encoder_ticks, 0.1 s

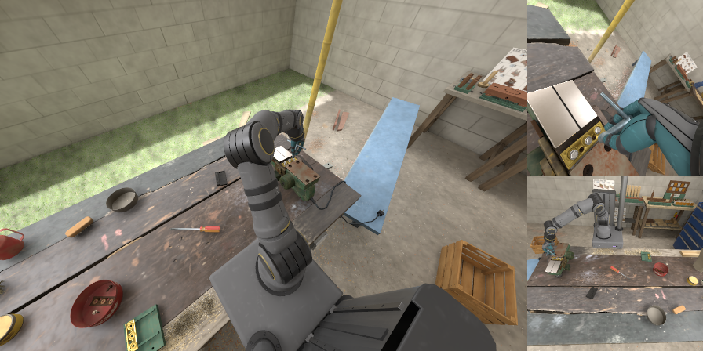R joints 4 39 -55 95 22 43 23, 370 -364 990, -7 22 -97, 9 -97 -23, 1, tips 13 32 104, 21 48 106, 5 45 105. Torso joints 594. Base. Head -38 52. Camera -1 111 1560, 49 -39 -78, -62 -78 0
2089,2491,1419,3134,2299,2535,2306,1,13,32,104,21,48,106,5,45,105,594,0,0,2048,1612,2634

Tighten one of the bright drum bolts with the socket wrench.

2077,2580,1360,3040,2313,2700,2528,0,14,41,101,19,41,104,5,42,103,594,0,0,2048,1613,2634
